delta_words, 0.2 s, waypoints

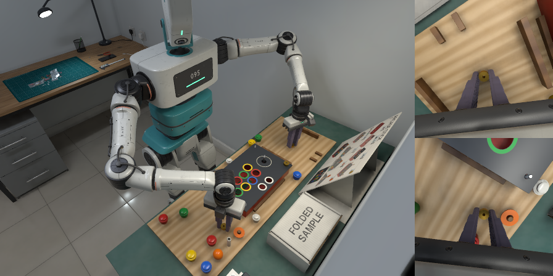R 26 851 465, 0 100 0, 91 0 -41, 22. L 376 850 883, 0 100 0, -91 0 -41, 22. Base. Camera 1681, -3 67 74, 100 4 0

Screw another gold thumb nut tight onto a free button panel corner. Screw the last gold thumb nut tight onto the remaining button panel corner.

R right 4 up 20 away 2 ccw 2 close 22 L left 6 up 21 near 1 ccw 3 close 22 B500500500
